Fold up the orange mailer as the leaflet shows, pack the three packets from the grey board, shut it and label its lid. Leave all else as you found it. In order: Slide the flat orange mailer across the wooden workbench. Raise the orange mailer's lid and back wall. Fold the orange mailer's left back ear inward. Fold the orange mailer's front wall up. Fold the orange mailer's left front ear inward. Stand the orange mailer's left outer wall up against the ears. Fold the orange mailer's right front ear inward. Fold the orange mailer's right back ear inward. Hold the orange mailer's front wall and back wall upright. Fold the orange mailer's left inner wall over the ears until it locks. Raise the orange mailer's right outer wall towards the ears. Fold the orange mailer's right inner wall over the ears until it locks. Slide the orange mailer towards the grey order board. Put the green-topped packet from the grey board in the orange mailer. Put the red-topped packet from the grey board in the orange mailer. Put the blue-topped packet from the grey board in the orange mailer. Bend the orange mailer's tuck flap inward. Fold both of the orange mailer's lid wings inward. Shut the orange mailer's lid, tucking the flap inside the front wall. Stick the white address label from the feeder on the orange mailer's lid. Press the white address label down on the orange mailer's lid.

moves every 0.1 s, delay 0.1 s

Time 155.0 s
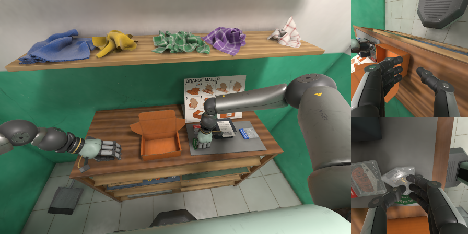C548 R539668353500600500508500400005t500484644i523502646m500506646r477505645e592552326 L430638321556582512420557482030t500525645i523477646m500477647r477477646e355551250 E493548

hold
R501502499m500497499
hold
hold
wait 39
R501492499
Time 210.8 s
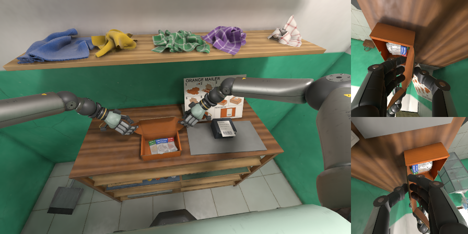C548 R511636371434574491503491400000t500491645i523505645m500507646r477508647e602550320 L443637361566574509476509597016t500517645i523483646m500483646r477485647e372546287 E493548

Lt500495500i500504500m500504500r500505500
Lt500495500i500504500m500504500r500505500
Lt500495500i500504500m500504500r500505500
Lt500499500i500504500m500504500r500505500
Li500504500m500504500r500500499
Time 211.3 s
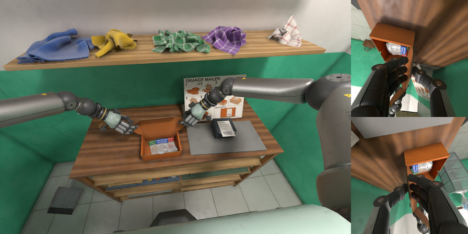C548 R511636371434574491503491400000t500491645i523505645m500507646r477508647e602550320 L443637361566574509476509597005t500511645i523489646m500488646r477490647e372546287 E493548

Li500505500m500504500r500500499
Lt500500499i500505500m500504500
Li500504500m500504500
Lt500498499i500500499m500499500
Lt500491497i500502499m500502499r500504499
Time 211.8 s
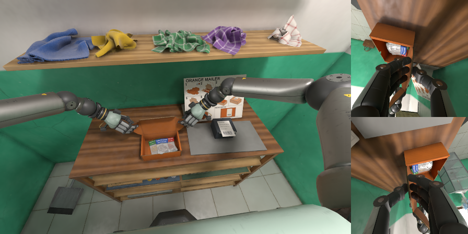C548 R511636371434574491503491400000t500491645i523505645m500507646r477508647e602550320 L443637361566574509476509597001t500512645i523495647m500493647r477490647e372546287 E493548

Lt500486494i500504497m500505497r500507497
Lt500484492i500506497m500507496r500509496
Lt500486493
Li500506498m500507497
Lt500487494r500509497
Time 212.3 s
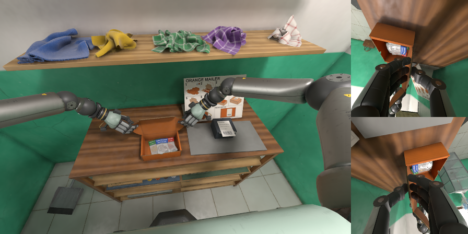C548 R511636371434574491503491400000t500491645i523505645m500507646r477508647e602550320 L443638361567574509476509597000t500509644i523495646m500493646r477491646e372546287 E493548

Li500507497
R501499498499503500500m500495498 L500499498500498500500
R501499496499506500500 L500499496499494500500
R501499494498510500500 L501499494498489500500
R501499492497515500500 L502499492497485499500
R500499489496520501500 L503498490496481498500
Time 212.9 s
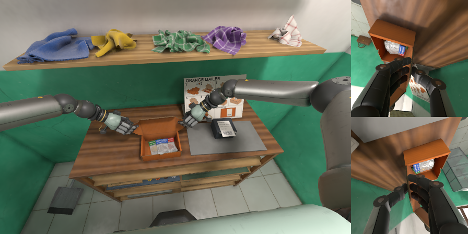C548 R511636369433574497492489401000t500491645i523504645m500507646r477508647e605551318 L443638360565574516465511593000t500509644i523496645m500493646r477491647e370547284 E493548

R499499488496523501500 L505499489495477498500
R498499487495525502500r500488494 L507499489495475497500
R496499487495527503500e513506489 L508499490496474496500i500504498r500510495
R494500488495527503500e509505492 L509500490496473496500
R493500489496527503500 L511500491496473495500
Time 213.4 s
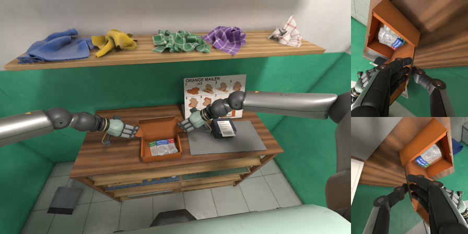C548 R510636364436573522449480416000t500491645i523504645m500507646r477509647e615555311 L445637356556573538429520567000t500509644i523497645m500493646r477490647e363551273 E493548

R491500490496527504500 L512500493497473495500e499506498
R490500491497527505500 L512500494498473495500e501505503
R489500492498527505500 L513500495498473494500e506508509
R488500493498527505500t500513494r500486493 L513500497499473494500e507509514
R488499495498526506500 L513500498500474494500e510509519
